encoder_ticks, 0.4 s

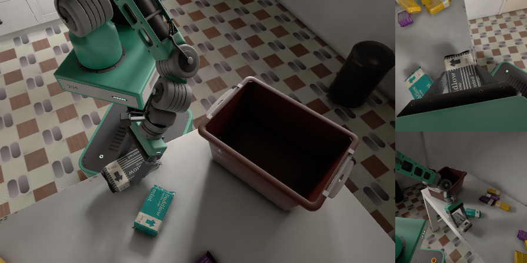R joints -66 0 50 91 48 39 75, 390 228 44, 46 -38 -80, -64 -77 0, 80. Torso joints 444. Camera 663 499 769, -52 -14 -84, -28 96 1
1300,2043,2622,3089,2589,2489,2900,80,444

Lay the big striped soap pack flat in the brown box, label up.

1262,1962,2557,3128,2615,2491,2724,70,444
